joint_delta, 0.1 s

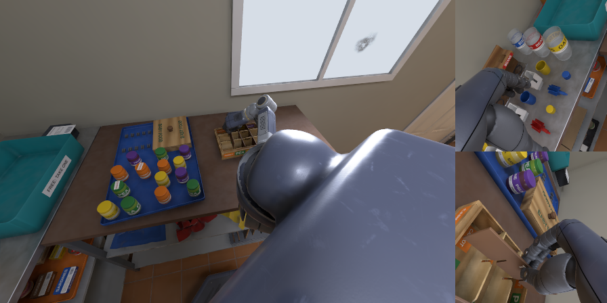R joints 71 46 -11 59 56 -91 -110, 433 -617 112, 40 -27 -88, 68 72 9, 0, tips 15 41 124, 23 53 125, 7 54 125, -10 43 56, -22 41 51. L joints 78 83 -52 112 74 -98 32, 429 355 347, 0 0 -100, -99 -15 0, 96, tips 15 12 123, 21 -106 124, 4 -106 125, -13 -107 122, -28 -104 102. Torso joints 621. Base. Head -56 47. Camera 77 -66 662, 38 -56 -73, -83 -56 0

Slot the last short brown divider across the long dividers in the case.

R500494500497498505496501t502519493i498490495m498490495r500500500l500500500 B500500500
